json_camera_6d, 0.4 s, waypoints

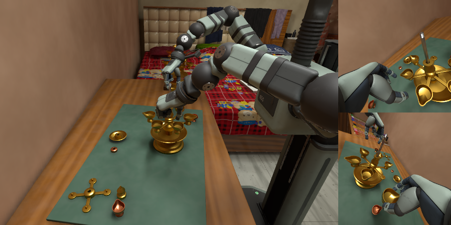R 17 -110 905, 13 94 30, -82 27 -50, 21, tips 13 15 104, 13 61 105, 5 37 53, -9 36 47. L -2 13 668, 1 68 74, 99 8 -9, 29, tips 13 -11 105, 12 -68 106, 6 -37 61, -8 -33 54. Base. Camera 547, 2 -87 -50
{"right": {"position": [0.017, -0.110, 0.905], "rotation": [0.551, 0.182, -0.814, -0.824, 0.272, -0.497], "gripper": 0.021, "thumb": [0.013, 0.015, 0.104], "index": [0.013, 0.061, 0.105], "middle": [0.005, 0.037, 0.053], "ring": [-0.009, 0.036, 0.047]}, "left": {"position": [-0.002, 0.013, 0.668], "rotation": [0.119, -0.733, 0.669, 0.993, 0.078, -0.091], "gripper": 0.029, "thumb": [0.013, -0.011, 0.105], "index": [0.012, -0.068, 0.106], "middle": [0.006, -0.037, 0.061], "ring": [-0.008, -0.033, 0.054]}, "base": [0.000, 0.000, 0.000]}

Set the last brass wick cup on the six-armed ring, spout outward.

{"right": {"position": [-0.013, -0.097, 0.839], "rotation": [0.156, 0.252, -0.955, -0.988, 0.061, -0.145], "gripper": 0.006, "thumb": [0.013, 0.025, 0.102], "index": [0.014, 0.051, 0.104], "middle": [0.005, 0.037, 0.053], "ring": [-0.009, 0.036, 0.047]}, "left": {"position": [-0.113, 0.087, 0.604], "rotation": [-0.181, -0.814, 0.552, 0.977, -0.085, 0.195], "gripper": 0.029, "thumb": [0.013, -0.011, 0.105], "index": [0.013, -0.068, 0.106], "middle": [0.006, -0.037, 0.062], "ring": [-0.008, -0.033, 0.055]}, "base": [0.000, 0.000, 0.000]}
